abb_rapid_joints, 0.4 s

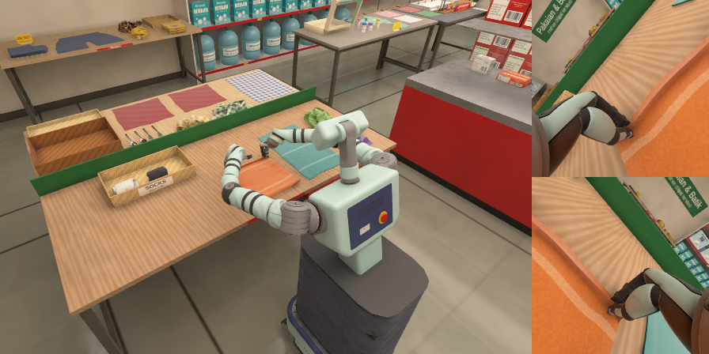R joints 99 33 -79 55 -138 65 -143, 758 -87 767, 1 0 -100, 100 0 1, 1, tips 13 30 105, 18 42 105, 4 44 106. L joints 89 37 -60 60 69 -73 66, 756 138 766, 1 0 -100, -100 0 -1, 0, tips 13 -29 105, 18 -42 105, 5 -42 105. Torso joints 110. Base. Camera -413 749 1814, 62 -45 -64, -58 -81 0
T_ROB_R: MoveAbsJ [99.2,33.0,-78.9,55.0,-137.7,65.2,-143.3], vmax, fine, tool0;
T_ROB_R: g_MoveTo 0.5;
T_ROB_R: Set_thumb [12.7,29.6,105.4];
T_ROB_R: Set_index [18.4,41.7,105.4];
T_ROB_R: Set_middle [3.9,43.7,106.3];
T_ROB_L: MoveAbsJ [88.5,37.4,-59.7,60.4,69.3,-72.8,66.2], vmax, fine, tool0;
T_ROB_L: g_MoveTo 0.2;
T_ROB_L: Set_thumb [12.9,-29.1,104.9];
T_ROB_L: Set_index [17.6,-41.5,105.3];
T_ROB_L: Set_middle [4.8,-42.4,105.3];
Set_torso [110.1];
Set_base [0.0,0.0,0.0];

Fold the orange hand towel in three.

T_ROB_R: MoveAbsJ [101.5,39.3,-80.4,67.9,-141.8,69.3,-136.7], vmax, fine, tool0;
T_ROB_R: g_MoveTo 0.0;
T_ROB_R: Set_thumb [17.4,65.2,86.6];
T_ROB_R: Set_index [15.3,20.0,93.2];
T_ROB_R: Set_middle [4.2,30.2,98.9];
T_ROB_L: MoveAbsJ [88.2,42.9,-58.6,72.2,68.8,-78.0,73.5], vmax, fine, tool0;
T_ROB_L: g_MoveTo 0.0;
T_ROB_L: Set_thumb [16.9,-63.1,86.9];
T_ROB_L: Set_index [15.2,-19.2,93.6];
T_ROB_L: Set_middle [4.1,-31.4,99.0];
Set_base [0.1,0.0,0.0];
